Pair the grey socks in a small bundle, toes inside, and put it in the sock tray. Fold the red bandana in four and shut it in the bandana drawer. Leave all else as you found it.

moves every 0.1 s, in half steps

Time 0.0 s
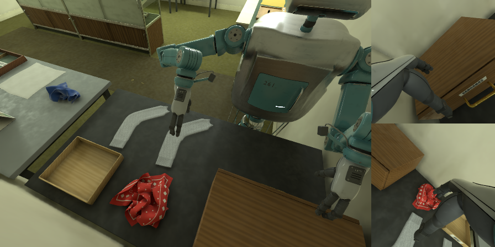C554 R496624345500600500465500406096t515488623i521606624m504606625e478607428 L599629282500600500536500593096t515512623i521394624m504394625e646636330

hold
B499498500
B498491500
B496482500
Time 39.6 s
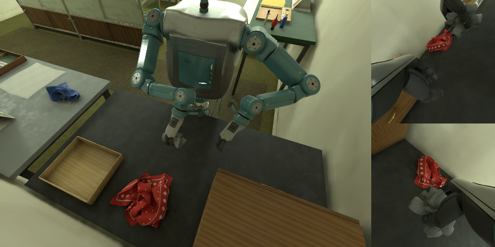C554 R486669350500600500441500419030t515520624i521564625m504566626e445635416 L542670345490599490566514574026t515474624i521433625m504433625e631625394

hold
hold
Re513518510
Re530536522
Re541542529
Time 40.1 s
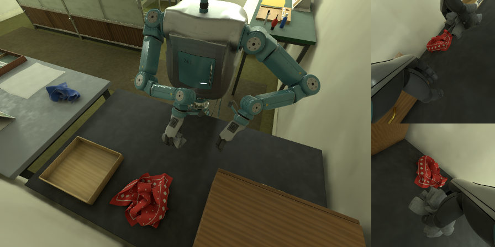C554 R486669350500600500441500419030t515520624i521564625m504566626e448639418 L542670345490599490566514574026t515474624i521433625m504433625e631625394

Re545540528
R493500498e532530523 L496500498500502500500t500503500i500497500m500497500
R469500494498500501500e488508510 L482500491499506498500
R442498488497500503500e444490501 L469500484497512497500i500498500
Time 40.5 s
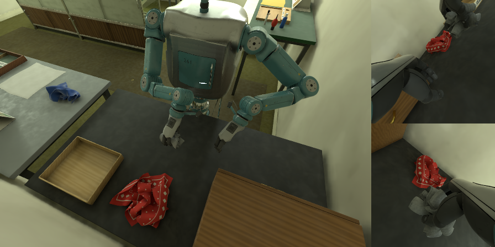C554 R482669350499600500441499419030t515520624i521564625m504566626e453644423 L539670344491599489569514571031t515476624i521430625m504430625e630626393

R415500481494498502500e428488507 L457502478496518495500t500501500
R401498480e430492515 L450502473495522494500
R396496479496500501500e435492519 L448502470493524495500
R397496478494500502500e439490521 L446500472493524495500
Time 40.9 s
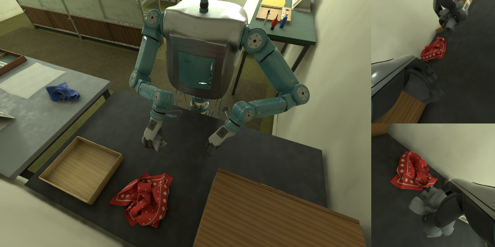C554 R461668345498600496442496419030t515520624i521564625m504566626e438642425 L529670338493599487580514559031t515476624i521430625m504430625e620631386

R397498478494498502500e448494521 L446500472495522494500
R396498479494498502500e455496524 L447502473495522494500
R396500479 L449502472493522495500
R397498478494500502500 L448500470493522495500
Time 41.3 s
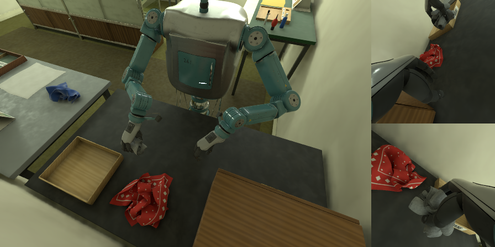C554 R439668340497600493443492419030t515520624i521564625m504566626e428640430 L518670332495599484589512544031t515476624i521430625m504430625e609634379

R397498478494498502500 L446500472495522494500
R396498479494498502500 L447502473495522494500
R396496479494500502500 L447502473495524497500
R398496479494500502500 L449500472495524497500
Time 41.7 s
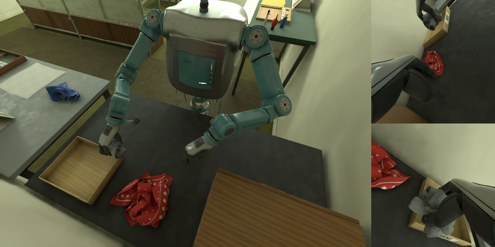C554 R416667336496599489443488418030t515520624i521564625m504566626e420636433 L506671326496598481596510527031t515476624i521430625m504430625e597634372

R398498479494498502500 L448500470493522495500
R398500479494498502500 L446502472495522494500
R403504478494500502500 L446506472495522494500
R411512479495500504500 L446510472493520495500
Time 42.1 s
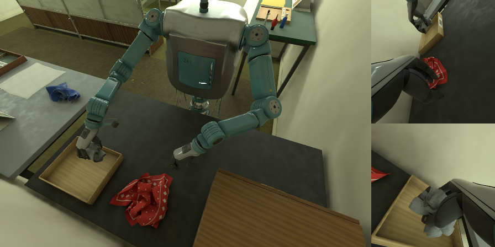C554 R395668331494599485444484418030t515520624i521564625m504566626e416631432 L494672320497597478599506511031t515476624i521430625m504430625e584631367

R429526483 L446516474496512498500
R447538486 L447524479499506498500
R460550486498500501500 L445532480
R467556485 L446534477
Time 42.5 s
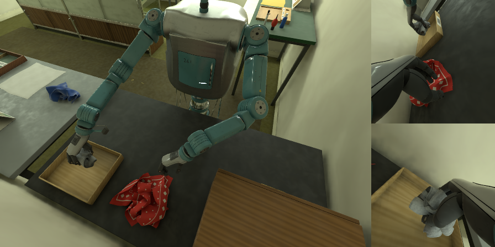C554 R383677328494599484445483418030t515520624i521564625m504566626e418627427 L482677315497597477600505506031t515476624i521430625m504430625e569630365

R474556487 L451532481
R481552492 L463524486
R492544496 L482512494
R500534503e539462456 L495502497
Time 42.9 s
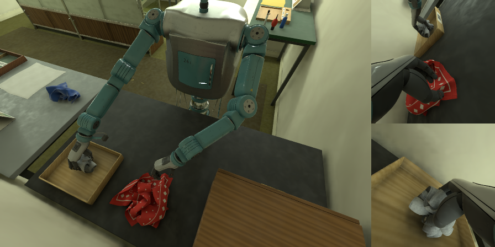C554 R380687327494598484445483418030t515520624i521564625m504566626e425621417 L476681313497597477600505506032t515476624i521430625m504430625e558628367

Re524474473
R500506503
hold
hold
hold
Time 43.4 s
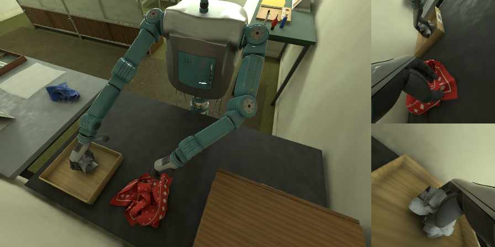C554 R380688327493598484445483418030t515520624i521564625m504566626e428618414 L476681313497597477600505506032t515476624i521430625m504430625e557628367

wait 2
Rt500500501i500502501m500501500
Rt500491502i500514503m500508502
Rt500481501i500526502m500517502
Rt501477500i500532499m500531501
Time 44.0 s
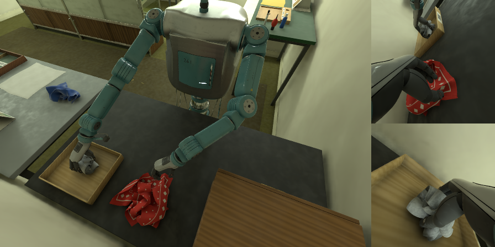C554 R380688327493598484445483418059t515507626i521584628m504578628e428618414 L476681313497597477600505506032t515476624i521430625m504430625e557628367

Rt500477497i500525497m500526500
Rt500485497i500515497m500523497
Ri500508498
hold
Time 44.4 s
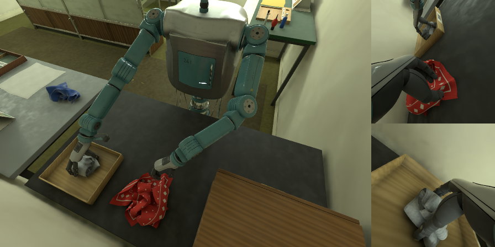C554 R380688327493598484445483418096t515489623i521604625m504606625e428618414 L476681313497597477600505506032t515476624i521430625m504430625e557628367

hold
hold
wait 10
R497482497e473524527 L500508500
R497462497 L501518502
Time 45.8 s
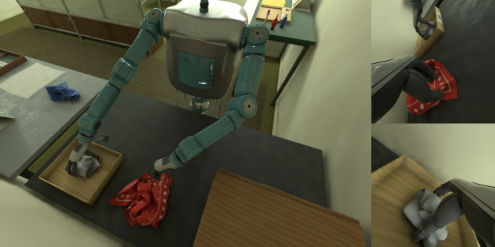C554 R380687327493598484445483418096t515488623i521606624m504607625e426620416 L476682312497597477600505506032t515476624i521430625m504430625e557629367

R498450501 L500524503
R500442500 L498524501
R500440500 L500526500
R500442500 L500528500
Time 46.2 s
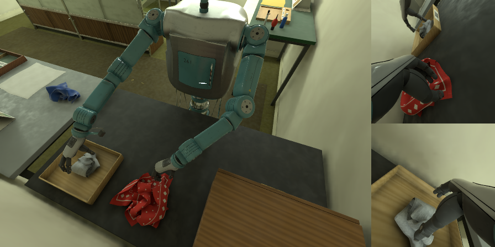C554 R380675327493598484445483419096t515488623i521606624m504607625e418623423 L476687313497597477600505506032t515476624i521430625m504430625e556630368

R500452500 L500528503
R500466500 L501526502
R500480500 L502518499
R500492500t500501500i500496501m500499500 Lt500499500i500501500m500501500
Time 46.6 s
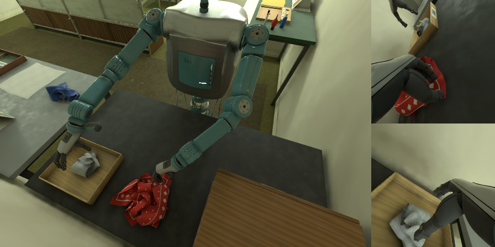C554 R380667327493598484445483418096t515488623i521606624m504607625e415622425 L476691313497597476600505506031t515476624i521430625m504430625e554631369

R505500509502494499500t500506501i500489501m500493500 Lt500495500i500505500m500505500
R514498524504486499500t500511501i500485501m500488500
R523496541506480501500t500515501i500487500m500488500 Li500505500m500505500
R527494550507476499500t500513500i500488500m500488500 Lt501496500i500505500m500505500
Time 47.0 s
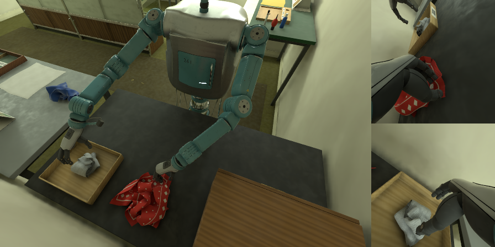C554 R383666332494599486452485414079t515499624i521591625m504596625e411625431 L476691313497597476600505506024t514474624i521434626m504435625e554631369

R530494553509472498500t500512500i500488500m500488500 L500510500500500503500t501495500i500505500m500505500
R530494553509472498500t500512500i500488500m500488500 Li500506500m500505500
R531494555509472498500t500513500i500488500m500488500 L503510500t502495500i500506500m500506500
R530494553509472498500t500511500i500495500m500488500e469496551 Lt502495500i500506500m500506500
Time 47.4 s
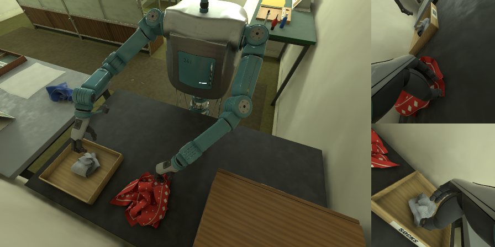C554 R390665344497600490470490405049t515514625i521576625m504581625e405627443 L476691313496597476600506506015t514471624i521440626m504441626e554631369

R530494553509472498500t500508500i500495500m500494500e471490549 Lt502494500i500506500m500506500
R531494555507472499500t500501500i500497500m500499500 Lt501494500i500507500m500506500
R533494553509472498500i500499500m500499500 L504510502500502500500t501495500i500507499m500506500
R531494552509472498500t500499500i500499500m500499500 Lt500495500i500508498m500506500
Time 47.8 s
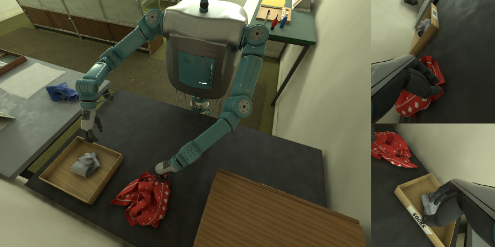C554 R397663356499600496490496401038t515520625i521571625m504575625e399625453 L475691313495597476600507506003t515465625i521446626m504449626e554631369

R526494545507476499500t500506499i500497499m500498499 Lt500494500i500505499m500505500
R521496539506480498500t500503500i500499500m500497500 Lt501493499i500503499m500504499
R513498523504488499500t500504500i500498500m500499500 L504512499t501493498i500506498m500504498
Rt500499500i500502500m500501500 Lt502487496i499509497m500506497
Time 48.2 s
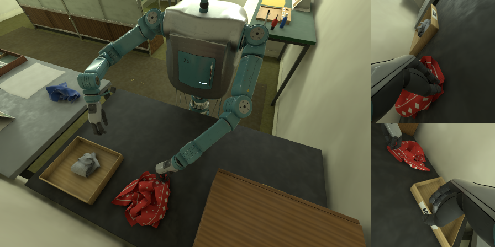C554 R402662364500600499505499400033t515523624i521570625m504572625e397624460 L475691313494597476600507505000t514464625i521450626m504451627e554631369

R502500499502498499500m500499500 Lt502482494i499512495m501507496
Ri500502500
R501502504500498500500 L504494502
R504506512500494500500 L504470502
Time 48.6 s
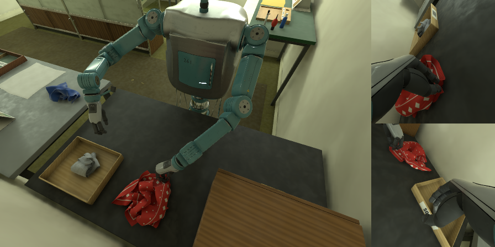C554 R402662365500600500506500400034t515522624i521571625m504571625e396624460 L476691313495597476600507505000t515463625i522450626m504451626e555631369

R507506518500492500500 L496446508t501484495i498511496
R507506518500492500500 L487436518t501488497i498508497m500505498
R505506516500490500500 L473434537t500491497i498507497m500504498
R504506512500490500500 L460434555
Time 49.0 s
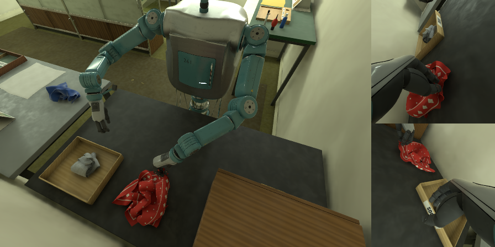C554 R403664368500600500513500401034t515522624i521571625m504571625e396624463 L473678317495597476600507506000t515463625i522449626m504452626e559630367

R504504512500490500500 L453432569
R504504512502488499500 L450432571e488486494
R503504510502490499500 L457442561t501489497i499508497m500504498
R502504506500492500500 L466456548t501488497i499509497m500505498
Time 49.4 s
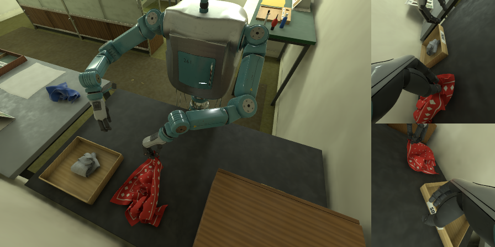C554 R404664371500600500521500402034t515522624i521571625m504571625e395623465 L463665331495597476600507506000t515463625i521449626m504452626e557628366

R503502503 L480474529t501490497i499508497m500504498
L492488512t501491497i499507497
hold
hold
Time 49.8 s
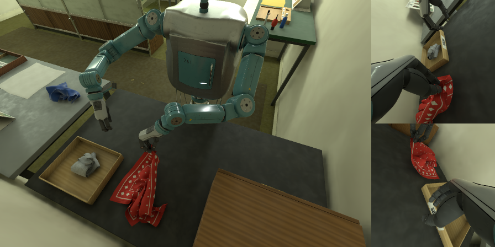C554 R405665371500600500522500403034t515522624i521571625m504571625e395623465 L461661335495597476600506506000t515464625i521451625m504453626e555627366

hold
hold
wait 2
B498500500
B488500500
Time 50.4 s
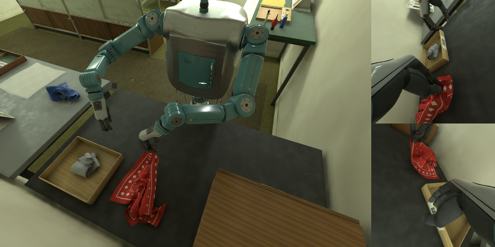C554 R405665371500600500522500403034t515522624i521571625m504571625e395623466 L461661336495597476600506506000t514465625i521451625m504453626e555627367

B473500500
B459500501
B452499501
B454499500
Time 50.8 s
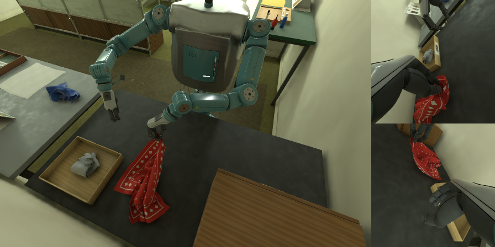C554 R412664389500600500523500403034t515522624i521571625m504571625e401623480 L468661353495597476600507506000t514465625i521451625m504453626e561627381

B465500500
B481500500
R499502496
hold
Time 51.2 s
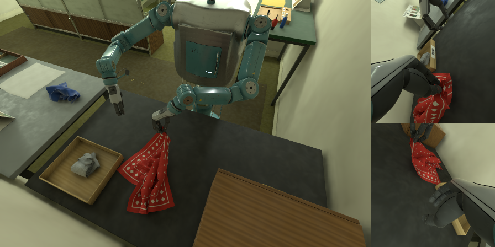C554 R414665395500600500523500403034t515522624i521571625m504571625e405623490 L470661360495597476600507506000t514465625i521451625m504453626e565627391

hold
hold
hold
hold
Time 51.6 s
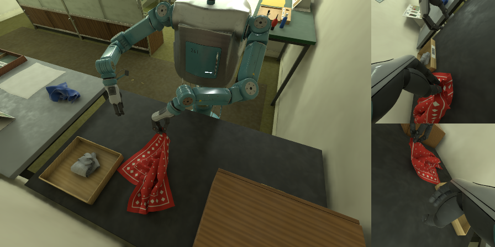C554 R414665395500600500523500403034t515522624i521571625m504571625e405623489 L470661359495597476600507506000t514465625i521451625m504453626e564627390

hold
hold
hold
hold
hold
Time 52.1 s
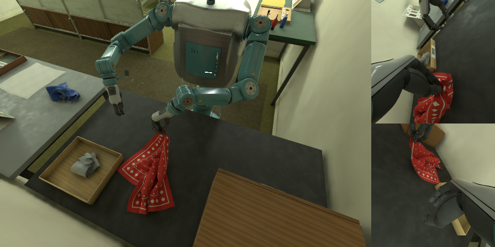C554 R414665395500600500523500403034t515522624i521571625m504571625e405623489 L470661359495597476600507506000t514465625i521451625m504453626e564627390

R510502497500492500500t500496500i500504500m500504500 L516494520504498499500
R522506495500482500500 L534490545509498498500
R532508492500472500500 L550486565514496499500
R538508490500468500500 L559482576517494496500t501488497i500506498
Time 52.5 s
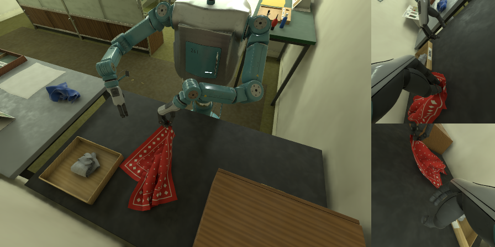C554 R419666394500600500537500407042t515519624i521575625m504575625e405624487 L478659370496599483600505508000t514465625i521451625m504453626e571630390

R541510490500466500500 L563480581517494496500t501486496i499507497m501504498
R541510490500466500500 L564482582520494496500t502485496i499508497
R542510492500466500500 L563482578520494496500t502484495
R543512493500464500500 L562480568517496496500t502484495i499511496m501505497
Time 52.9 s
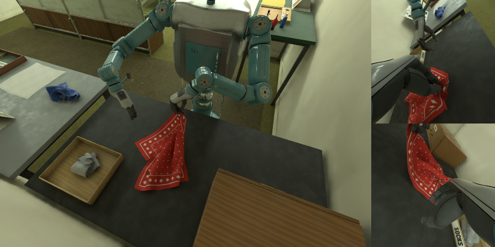C554 R428668392500600500559500420042t515518624i521575625m504575625e408626481 L492654387499600496599502513000t515463625i521450625m504452626e582633392

R544514498500464500500 L562480548513498497500t502483494
R545514502500464500500 L562480529m500506497
R546516506502464499500 L561480512
R548518508502462499500 L561480502
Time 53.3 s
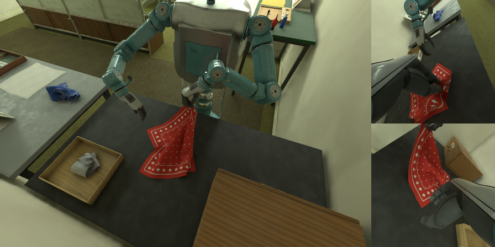C554 R438671392500600500579500439042t515518624i521575625m504575625e411628475 L505650393500600500599500514000t515463625i522451625m504453626e593633392

R548518508500462500500 L561480499t501485495i498509496m501505497
R546518509500464500500 L561480499t501489496i499507497m501503498
R547516511500464500500 L561480499t501490497i499506497
R546514509500464500500 L558480499
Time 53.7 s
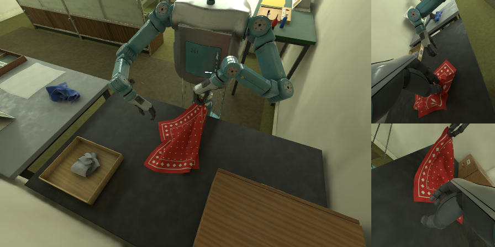C554 R448675394500600500593500463042t515518624i521575625m504575625e415631470 L519646392500600500599500514000t515463625i522450625m504453626e606630393

R539514507500470500500 L548482499i499507498
R529510505500478500500 L536488500
R515506503500488500500 L518494501
hold
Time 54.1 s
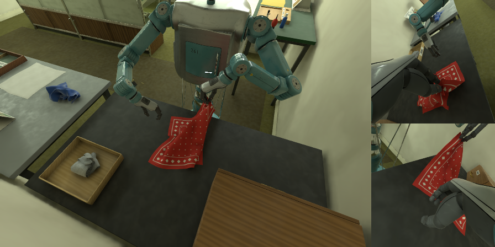C554 R453677395500600500597500476042t515518624i521575625m504575625e417632467 L525643392500600500599500514000t515463625i522450626m504453626e614627395

hold
hold
hold
hold
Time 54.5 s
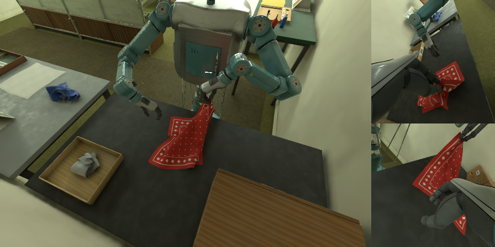C554 R453677395500600500597500476042t515518624i521575625m504575625e417632467 L525644392500600500599500514000t515463625i522450626m504453626e613627395

hold
hold
hold
hold
